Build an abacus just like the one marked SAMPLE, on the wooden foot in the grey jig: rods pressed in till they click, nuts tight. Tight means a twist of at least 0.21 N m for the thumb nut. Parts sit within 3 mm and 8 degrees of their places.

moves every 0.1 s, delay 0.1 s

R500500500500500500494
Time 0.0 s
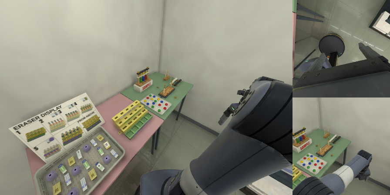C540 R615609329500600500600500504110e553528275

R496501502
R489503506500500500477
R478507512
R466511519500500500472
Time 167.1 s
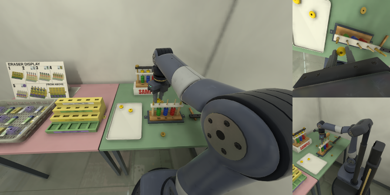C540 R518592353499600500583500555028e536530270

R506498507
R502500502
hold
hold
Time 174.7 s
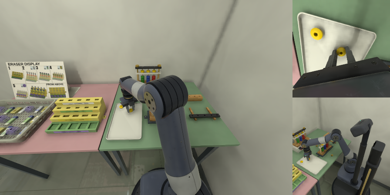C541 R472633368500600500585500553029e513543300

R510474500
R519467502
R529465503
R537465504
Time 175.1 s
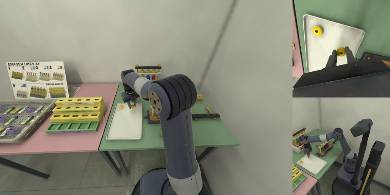C541 R478622368500600500585500553029e516541297

R540465504
R540466504
R541467503
R541468503
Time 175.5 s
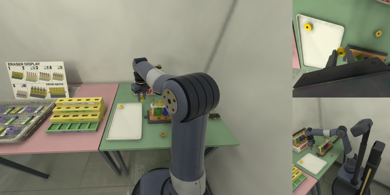C541 R495607370500600500585500553029e524537292

R542469499
R544472494
R544478486
R544485479
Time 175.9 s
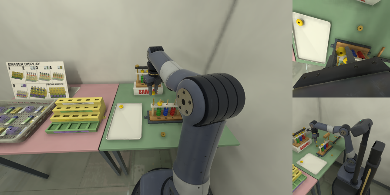C541 R513594369500600500585500553029e531534287

R541492474
R536496473
R525499479
R516500486
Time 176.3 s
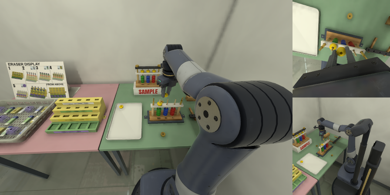C540 R530591360500600501585500553029e536531277

R508500493
hold
hold
hold
hold
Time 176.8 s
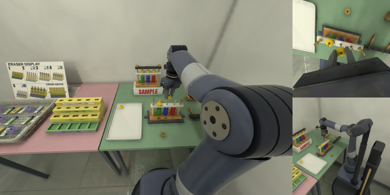C540 R533591358500600500585500553029e537530273

R500500500
hold
R500500500
hold
R500500499
hold
R500501500
R500505500
R500509499
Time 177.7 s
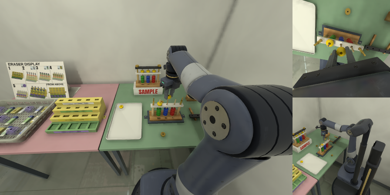C540 R533592358500600500585500553029e537530273

R500512499
R500513499
R500517500
R501520500
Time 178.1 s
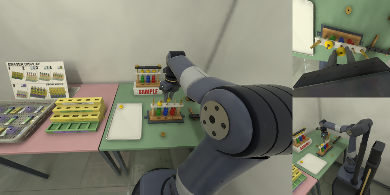C540 R532598358500600500585500553029e537530273

R501518500
R500513499500500500510
R500507499500500500506
hold
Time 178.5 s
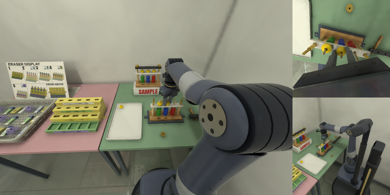C540 R532605358500600500585500553034e537530274

R501500500
hold
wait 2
R500493500
R500484500
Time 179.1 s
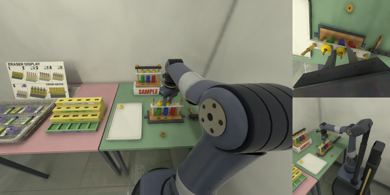C540 R533605358500600500585500553035e537530274

R498473500
R495464501
R484464504
R473471507
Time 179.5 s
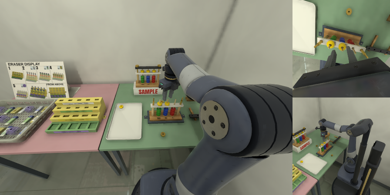C540 R531592358500600500585500553035e537530273

R462487510
R455502512
R453515512
R454522512
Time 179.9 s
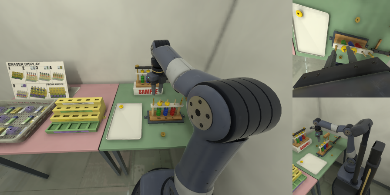C540 R513588363501600500585499553035e533531279

R456525512
R456526512
R457526512
R457526511501500501503
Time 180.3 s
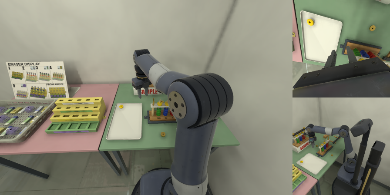C540 R494599368501600500585499553035e526535289

R456527511
R457526512
R457526512
R457526511
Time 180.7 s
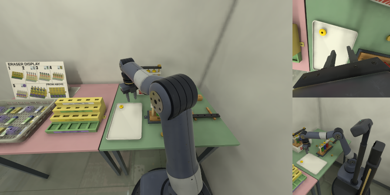C541 R474611372500600500585499553038e516540297

R459524511500500501500
R463522510
R472517507
R483510504
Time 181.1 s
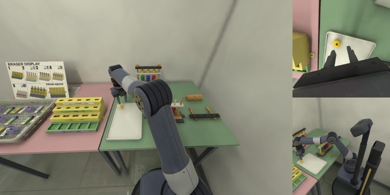C541 R457622376500600500585500553038e505550306

R493503502
hold
hold
hold
hold
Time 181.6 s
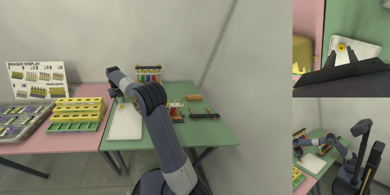C541 R454623377500600500585500553038e502553308

hold
R502498499
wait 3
R501505499
R501512498
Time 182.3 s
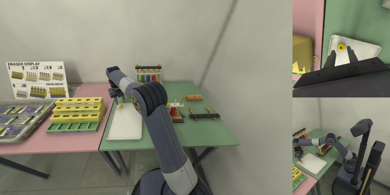C541 R454623377500600500585500553038e502552308

R501518498
R501520498
R501516499
R501509499
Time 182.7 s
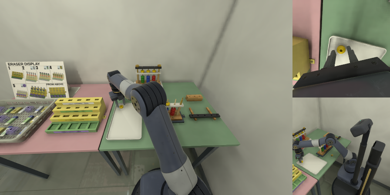C541 R454631377500600500585500553038e502553309

R501504499
hold
hold
R501499500500500500487
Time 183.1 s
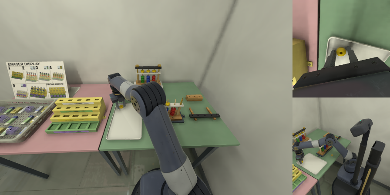C541 R454633377500600500585500553038e501554309

hold
hold
hold
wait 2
R501493499
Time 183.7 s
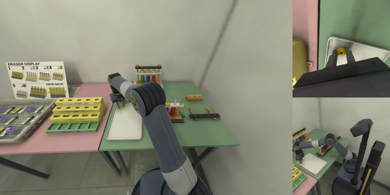C541 R454633377500600500585500553028e501554309

R503485499
R511477498
R522473496
R535472494
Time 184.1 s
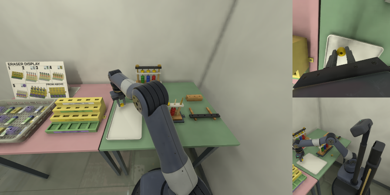C541 R457626376500600500585500553028e503552308

R544475493
R548477492
R549478492
R548478492
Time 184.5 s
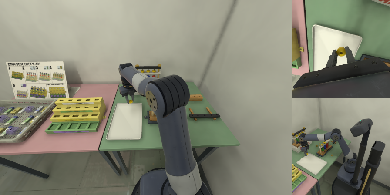C541 R475616374499600500585500553028e514543301

R549477493
R548477493
R549478492
R549478492
